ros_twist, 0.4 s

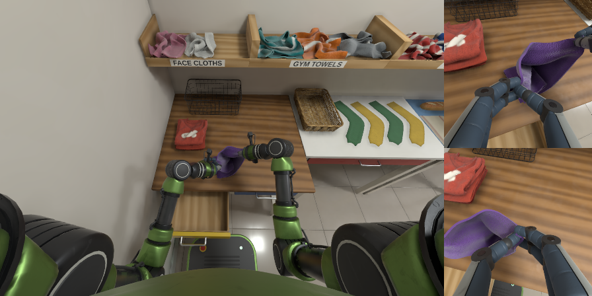R 533 -115 941, 56 12 -82, 27 -96 4, 0, tips 0 -4 145, 12 2 146, -12 5 147. L 479 37 924, 63 -24 -74, -36 -93 -1, 0, tips 0 1 144, 12 -5 148, -12 -4 145. Base. Head 0 57. Camera 102 0 1639, 54 0 -84, 0 -100 0

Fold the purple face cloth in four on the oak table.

right_twist: {linear: {x: -0.026, y: -0.044, z: 0.058}, angular: {x: -0.04, y: -0.34, z: -0.02}}
right_gripper: {position: 0.000}
right_thumb: {thumb_x: 0.000, thumb_y: -0.003, thumb_z: 0.001}
right_index: {index_x: 0.000, index_y: 0.000, index_z: 0.000}
right_middle: {middle_x: 0.000, middle_y: 0.000, middle_z: 0.000}
left_twist: {linear: {x: 0.009, y: -0.002, z: 0.062}, angular: {x: 0.36, y: -0.40, z: -0.27}}
left_gripper: {position: 0.000}
left_thumb: {thumb_x: 0.000, thumb_y: 0.000, thumb_z: 0.000}
left_index: {index_x: 0.000, index_y: 0.000, index_z: 0.000}
left_middle: {middle_x: 0.000, middle_y: 0.000, middle_z: 0.000}
cmd_vel: {linear: {x: 0.000, y: 0.000}, angular: {z: 0.000}}
head: {pan: 0.00, tilt: 0.00}
